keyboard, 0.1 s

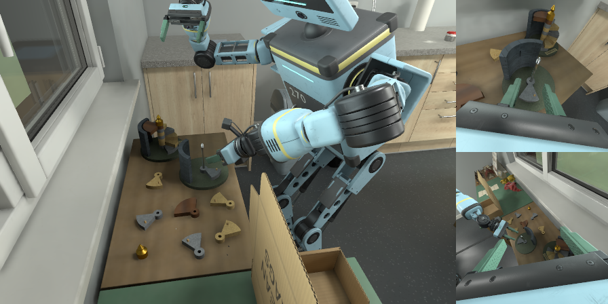R -153 231 996, -15 58 -80, -98 0 19, 110. L -40 539 771, -65 59 47, 59 0 81, 44. Base. Camera 639, 0 56 83, 100 0 0

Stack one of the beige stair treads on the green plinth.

L> a10 r17 k1 e3 l1
